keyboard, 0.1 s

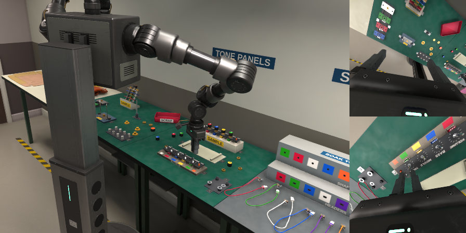R 116 678 1236, 1 100 0, -39 0 92, 18. L -431 257 1892, 0 100 0, 88 0 -47, 110. Base. Camera 778, 1 38 93, 100 -3 0

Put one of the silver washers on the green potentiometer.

R> a1 f2 w1 x18
